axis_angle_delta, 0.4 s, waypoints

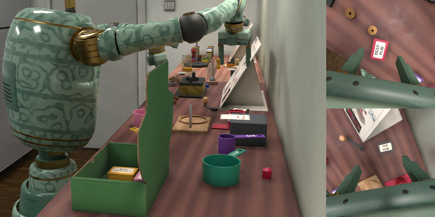R 632 -273 206, 16 10 -98, 58 -82 1, 89. L 474 -13 107, 20 -6 -98, -27 -96 0, 70. Base. Camera -452 -1606 438, 49 84 -24, 87 -50 0

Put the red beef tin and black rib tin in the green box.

right position: 2.5 0.3 -10.4; rotation: 0.07 -0.99 0.08 0.2
left position: 0.0 0.0 0.0; rotation: -0.39 -0.90 0.21 0.1
